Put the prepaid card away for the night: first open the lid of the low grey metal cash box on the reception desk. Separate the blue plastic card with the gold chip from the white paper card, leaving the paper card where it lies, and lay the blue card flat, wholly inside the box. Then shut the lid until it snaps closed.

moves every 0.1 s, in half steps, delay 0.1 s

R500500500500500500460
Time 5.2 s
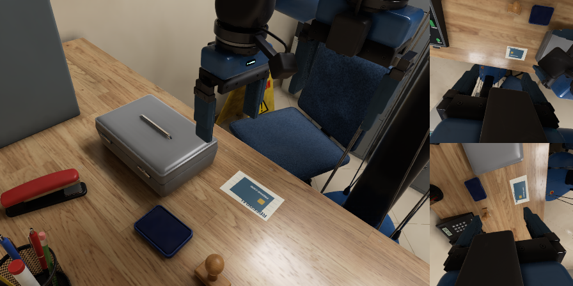C543 R510579345500600495574503567094e564543403 L541558332500600500427500569094e613525355

R490502514498500501460
R474508537496500505460
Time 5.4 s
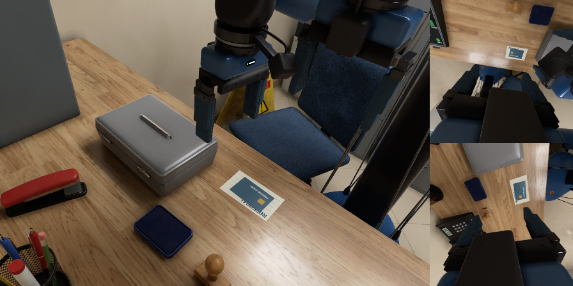C543 R509579345500600495574504567094e564543403 L541558332500600500427500569094e613525355

R462516562491500511460 L501498502
R455522581485498517473
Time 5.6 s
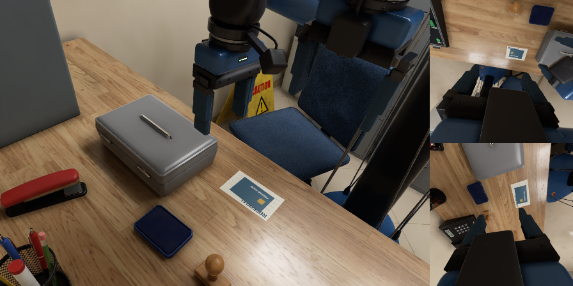C543 R506581350497600493574507567067e563544405 L541558332500600500427500569094e613525355

R459528593478498524500
R470532595471498532500
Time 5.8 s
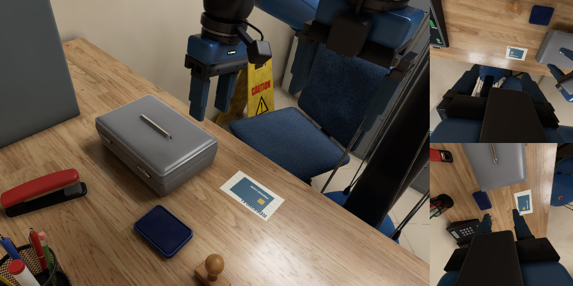C543 R501584359490598486572517567048e565551413 L541558332500600500427500569094e613525355

R481534597468498536500
R487532595465496538500
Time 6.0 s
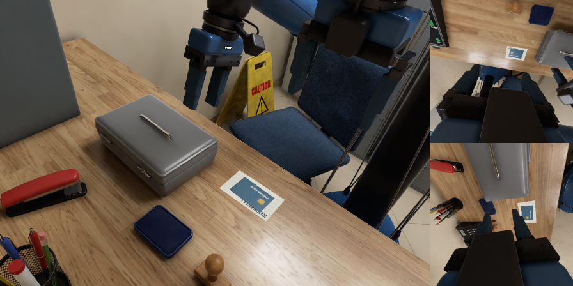C543 R497587370478594474568534564048e570560423 L540558332500600500427500569094e613525355

R492532592463496539500
R492534592465498541500
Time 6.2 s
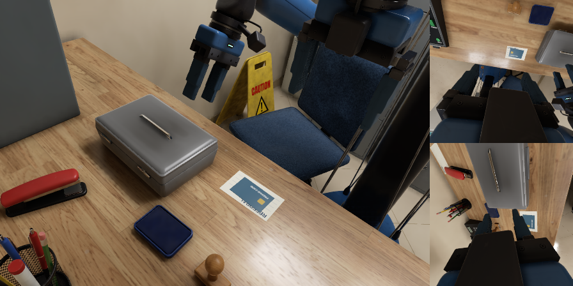C543 R496591381465585461561552560048e580568435 L541558332500600500427500569094e613525355

R490540586468498538500
R490552574470498534500
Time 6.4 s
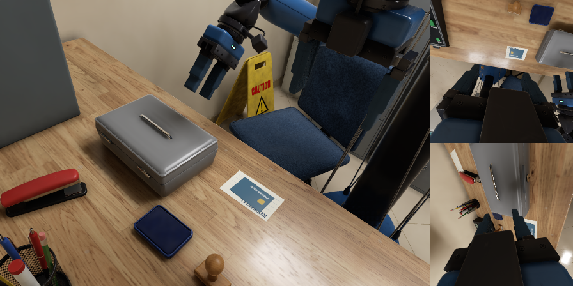C543 R495595391454573450552568552048e592573445 L541558332500600500427500569094e613525355

R488566551478500524500
R487580523487500513500
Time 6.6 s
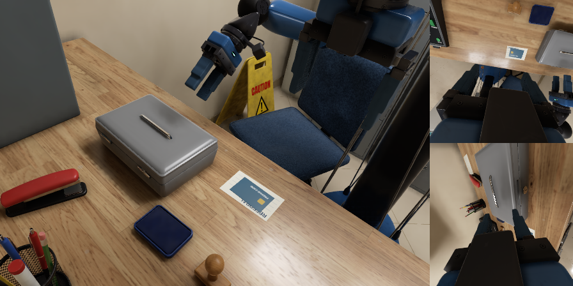C543 R494601398446562443543579545048e601575450 L541558332500600500427500569094e613525355

R488578503494500506500
R492564496
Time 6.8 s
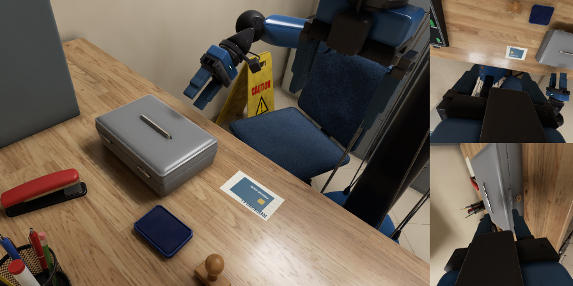C543 R493610400444558440540582542048e604576451 L541558332500600500427500569094e613525355

R497540495
R501516497
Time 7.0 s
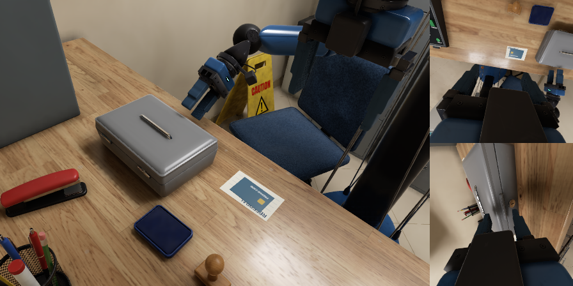C543 R492616399444557440539582541048e603576451 L541558332500600500427500569094e613525355

hold
hold
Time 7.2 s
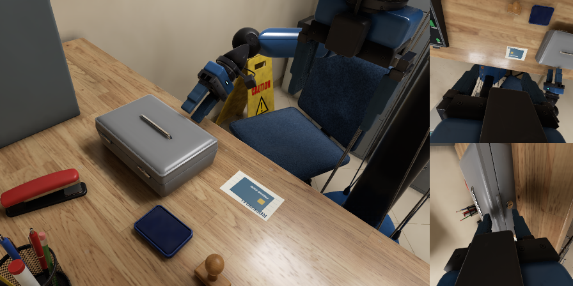C543 R492617399444557440539582541048e603576451 L541558332500600500427500569094e613525355

R500498500
hold
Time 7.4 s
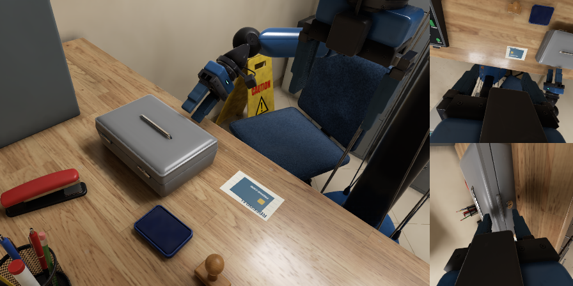C543 R492617399444557441539582541048e603576451 L541558332500600500427500569094e613525355

hold
R499498498
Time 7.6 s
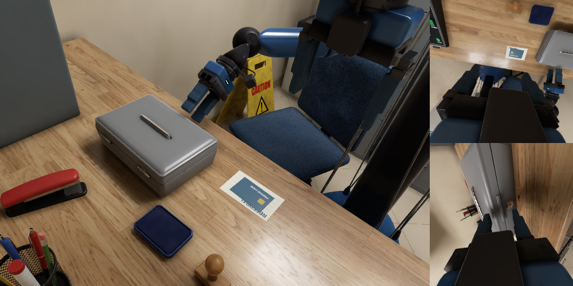C543 R492617399444557441539582542048e603576451 L541558332500600500427500569094e613525355

hold
hold
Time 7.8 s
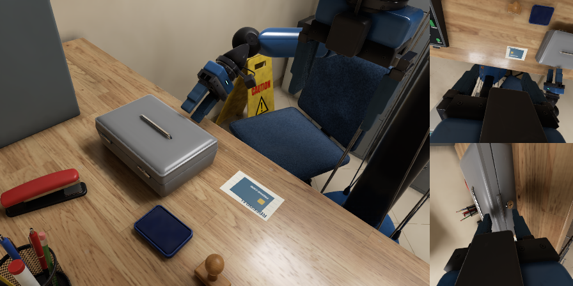C543 R491617399444557441540582542048e602576451 L541558332500600500427500569094e613525355

R499500498
R487504485
R477508472
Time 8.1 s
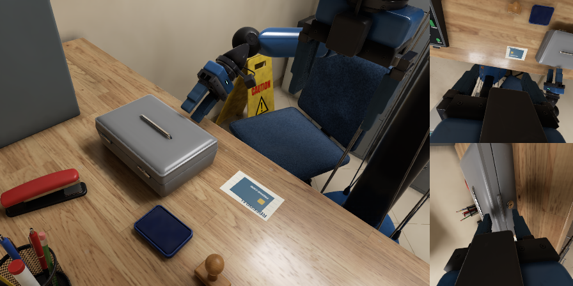C543 R491617399444557441540582542048e602576451 L541558332500600500427500569094e613525355

R475504473
R481496479
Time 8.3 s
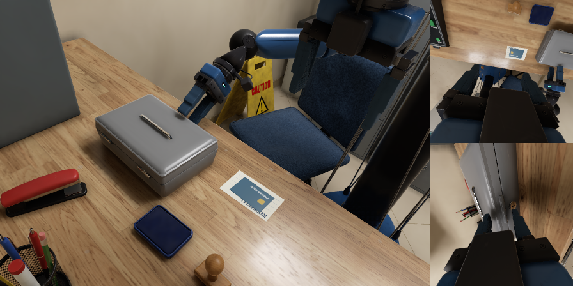C543 R489618396444557440539582541048e599575450 L541558332500600500427500569094e613525355

R491484489
R494468494
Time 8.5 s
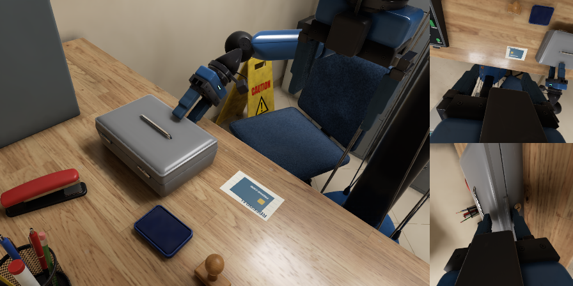C543 R487618394444558441540582542048e597575449 L541558332500600500427500569094e613525355

R492450491500500500500
R486436486502500499500
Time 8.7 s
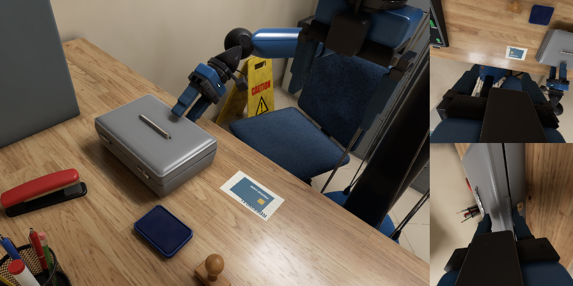C543 R486615393444558441540581542048e596575449 L541558332500600500427500569094e613525355

R477426477505502497500 L499500498
R469422468511504495500
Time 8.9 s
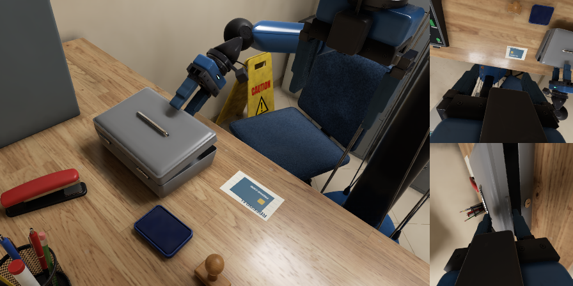C543 R485608392445559441541581543048e595574448 L541558332500600500427500569094e613525355

R461426459516506492500
R454434454521508491500
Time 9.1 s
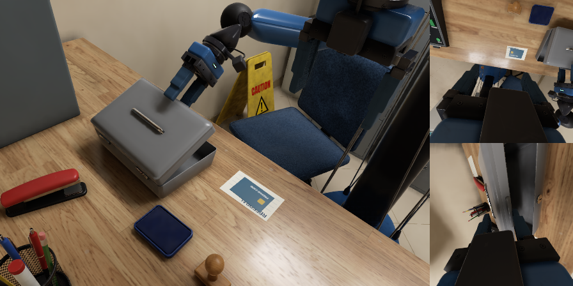C543 R482600389445563445543578545048e590573446 L541558332500600500427500569094e613525355

R449444445520508494500
R444454441518508495500
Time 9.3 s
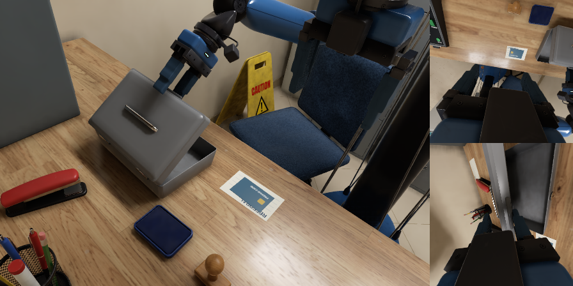C543 R478593384446569451547572550048e582570441 L541558332500600500427500569094e613525355

R442464438517508496500
R442474438516508499500
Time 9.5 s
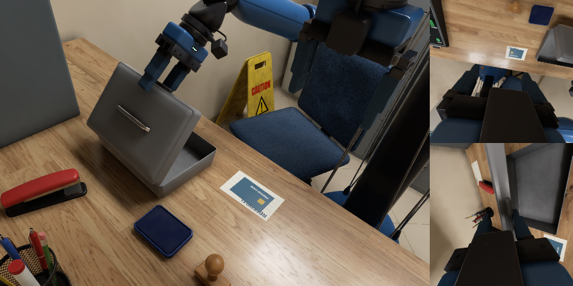C543 R472588378446573458551568553048e573565435 L541558332500600500427500569094e613525355

R445494440514508500500
R447498446513508498500
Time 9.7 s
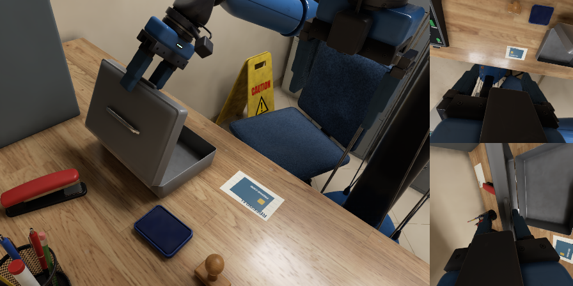C543 R465585371446576464553564556048e566559428 L541558332500600500427500569094e613525355

R454502454512504497500
R462504461509502496500
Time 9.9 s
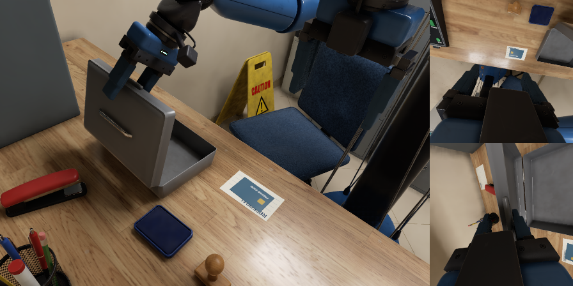C543 R459585365445578470555561557048e560552422 L541558332500600500427500569094e613525355

R470506470505502497500 L503498501
R475508473503500498500
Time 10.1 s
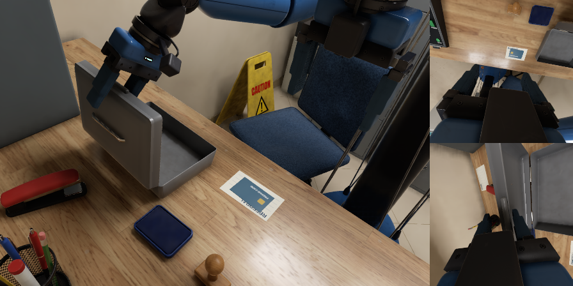C543 R455586360446580474556557559048e554545417 L540558332500600500427500569094e613525355

R479510476
R481510479
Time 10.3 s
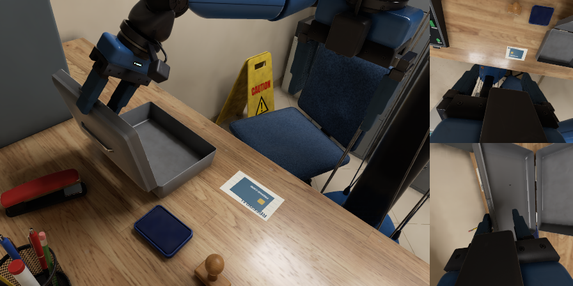C543 R452586357447581475557556560048e550538414 L541558332500600500427500569094e613525355

R487506487
hold
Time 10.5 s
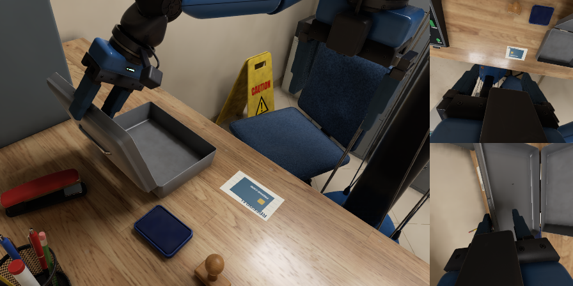C543 R449588354447581475557556560048e548533412 L541558332500600500427500569094e613525355

R501500502
L501498502
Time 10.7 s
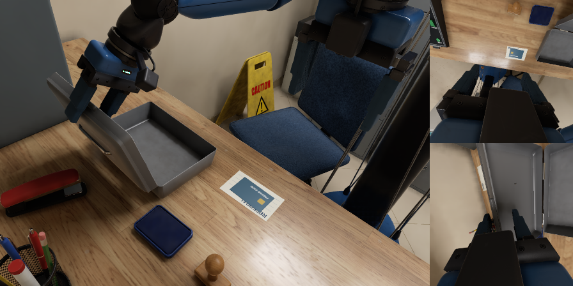C543 R449588354447581475557556560048e547531411 L541558332500600500427500569094e613525355

R502496503
R509478511
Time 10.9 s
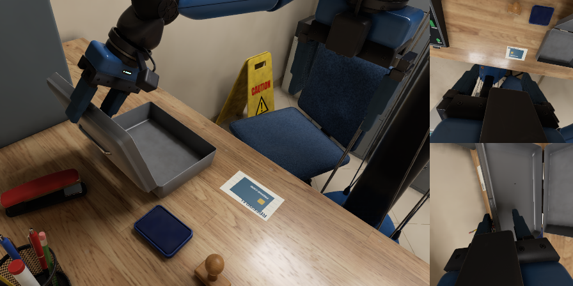C543 R449588354447581475557556560048e547532411 L541558332500600500427500569094e613525355

R521458520
R534438530501500502500
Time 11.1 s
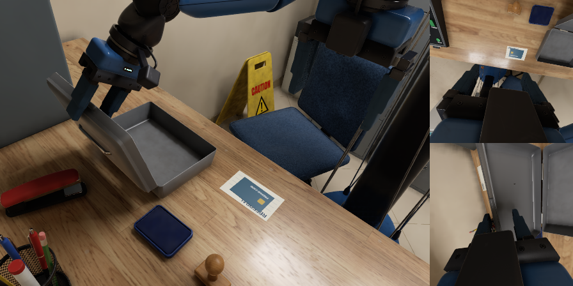C543 R450586355447581475557556560048e548534412 L541558332500600500427500569094e613525355

R547432534504494502500
R571468523509478506500
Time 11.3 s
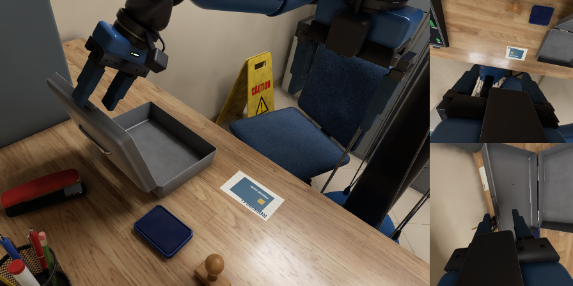C543 R453579358447581475557556560048e552541415 L541558332500600500427500569094e613525355

R590512505517464510500
R597542490522456514500
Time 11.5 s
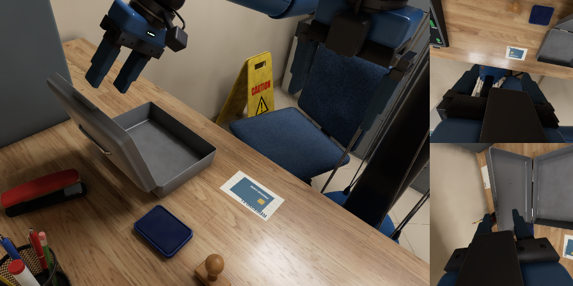C543 R460575361447580473551555566048e557547418 L541558332500600500427500569094e613525355

R595552484521454517500
R596558481522454514500
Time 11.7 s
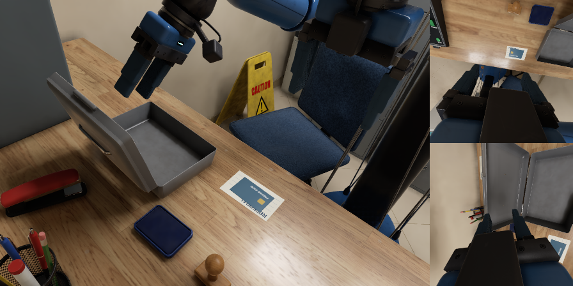C543 R471579360447580471536552577048e565555420 L541558332500600500427500569094e613525355

R594558483522454514500
R593558484520452515500
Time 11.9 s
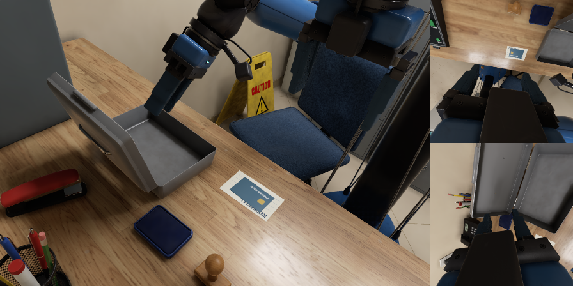C543 R482585358448579468518547586048e573561423 L541558332500600500427500569094e613525355

R594558485522452514500
R595556484522454514500
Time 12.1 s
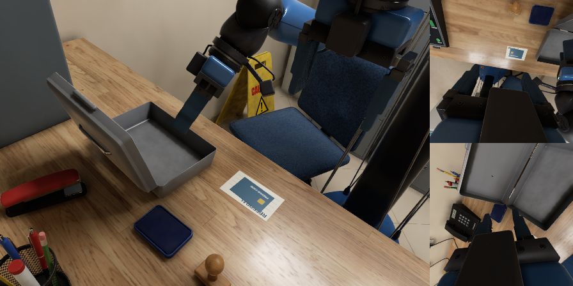C543 R492592356449579465499540592048e581566426 L541558332500600500427500569094e613525355

R595556484520454515500
R591558485519454514500
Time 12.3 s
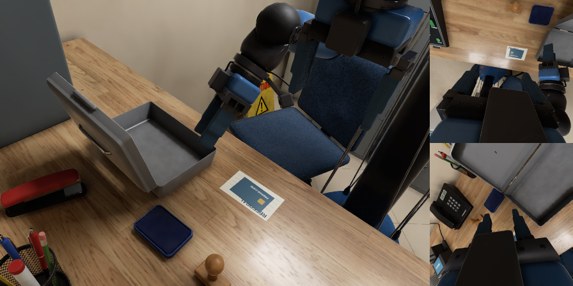C543 R502598355451579463481532593048e588569430 L541558332500600500427500569094e613525355

R584560485521456513500
R572564488519458514500
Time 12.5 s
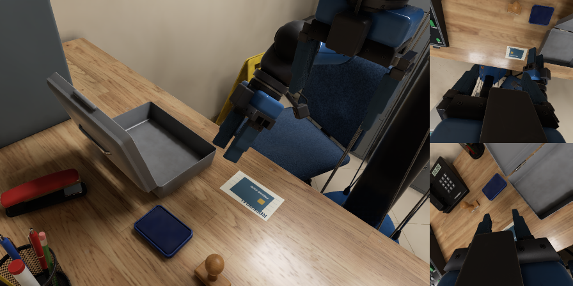C543 R512604353453579460463523590048e594572433 L541558332500600500427500569094e613525355

R555570492518460512500
R534572497516466509500
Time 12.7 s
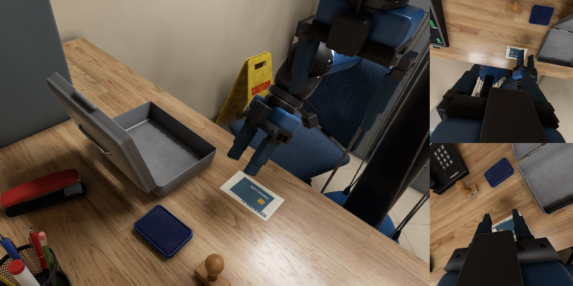C543 R521611351455579459447514584048e598573436 L541558332500600500427500569094e613525355

R515568497513472508500
R506560498509478506500
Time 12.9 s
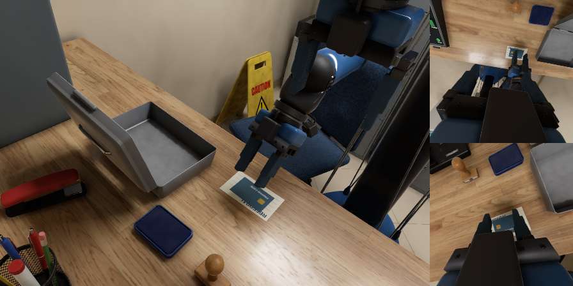C543 R525619351458580458436507577048e600574437 L541558332500600500427500569094e613525355

R503544501506486506500
R501522502502492503500
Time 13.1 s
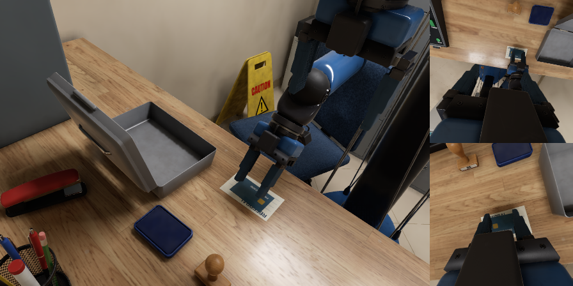C543 R525627351460581457429502571048e600574437 L541558332500600500427500569094e613525355

hold
R501500502
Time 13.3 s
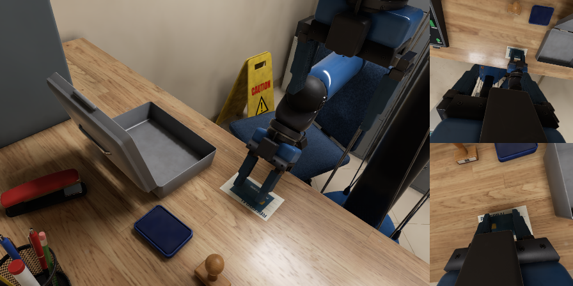C543 R525629351460581457427500568048e600574437 L541558332500600500427500569094e613525355

hold
hold
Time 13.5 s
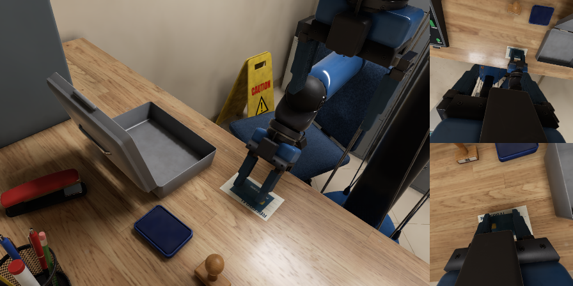C543 R526629351460581457427500568048e600574437 L541558332500600500427500569094e613525355

hold
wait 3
R500500500
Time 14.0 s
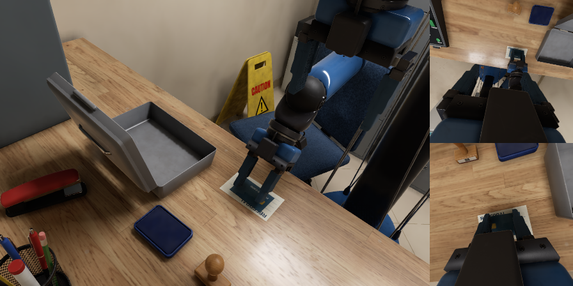C543 R525630351460581457427500568048e600574437 L541558332500600500427500569094e613525355

R499506498
R499510498
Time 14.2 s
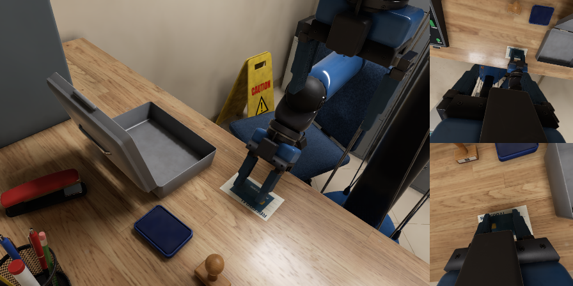C543 R525630351460581457427500568048e600574437 L541558332500600500427500569094e613525355

R497510499
R497510499
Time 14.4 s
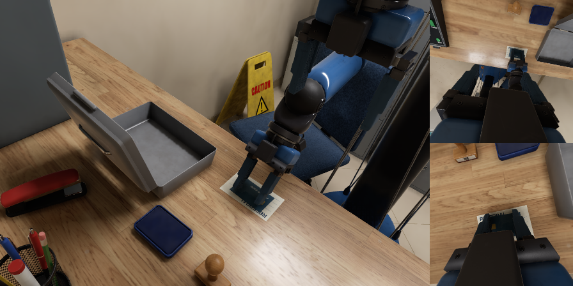C543 R525631351460581457427500568048e600574437 L541558332500600500427500569094e613525355

R499510498
R500510500
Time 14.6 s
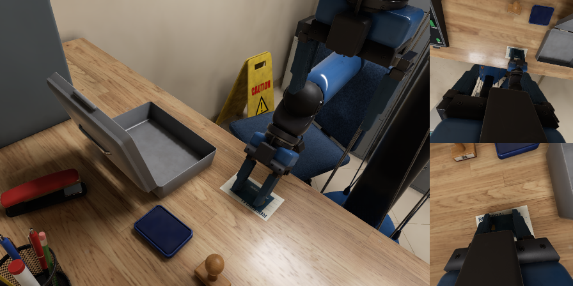C543 R525632350460581457427500568048e599574437 L541558332500600500427500569094e613525355

R503512501
R500500500
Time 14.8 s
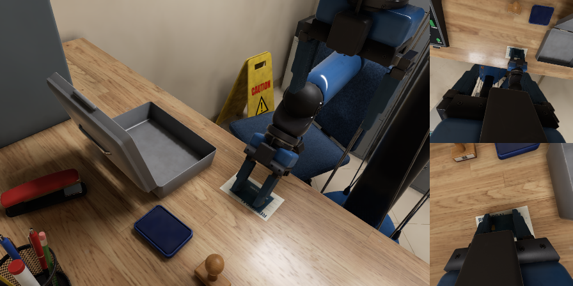C543 R525632350459580456427500568048e599574436 L541558332500600500427500569094e613525355

hold
R500500500
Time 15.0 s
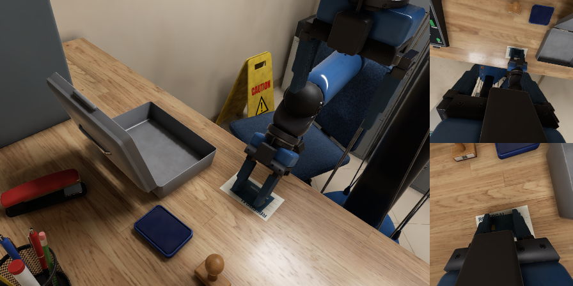C543 R525632350460581457427500568048e599574436 L541558332500600500427500569094e613525355

hold
hold
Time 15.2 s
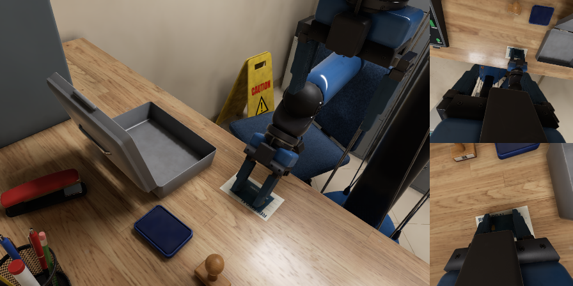C543 R525632350460581457427500568048e599574437 L541558332500600500427500569094e613525355

hold
R501504502
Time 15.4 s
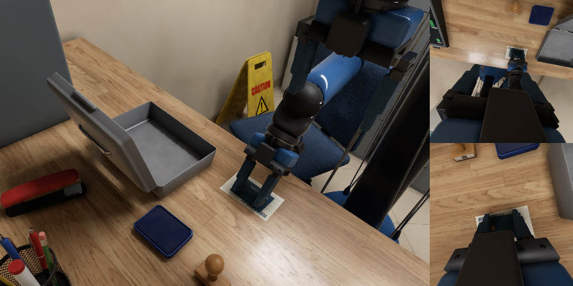C543 R525632350460581457427500568048e599574437 L541558332500600500427500569094e613525355

R502506503
R506508506502500499500
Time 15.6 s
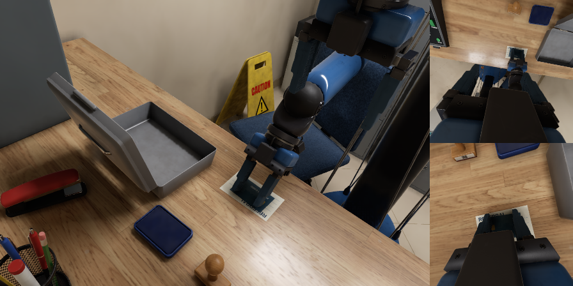C543 R525632350460580456427500568048e599574437 L541558332500600500427500569094e613525355

R508508509
R509508511
